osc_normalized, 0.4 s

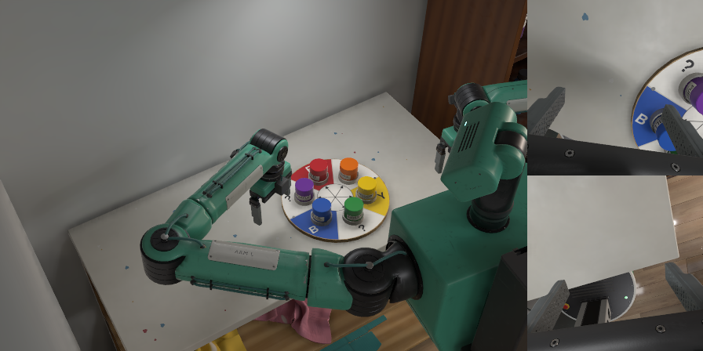R 426 -228 123, 0 0 -100, 0 -100 0, 110. L 488 283 124, 0 -1 -100, 51 -86 1, 110. Base. Camera -598 686 1465, 65 -23 -73, -38 -92 -4

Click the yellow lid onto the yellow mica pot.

[0.000, 0.000, 0.000, 0.000, 0.000, 0.000, -1.00, -0.002, 0.044, 0.001, 0.000, 0.000, 0.000, -1.00, 0.000, 0.000, 0.000]
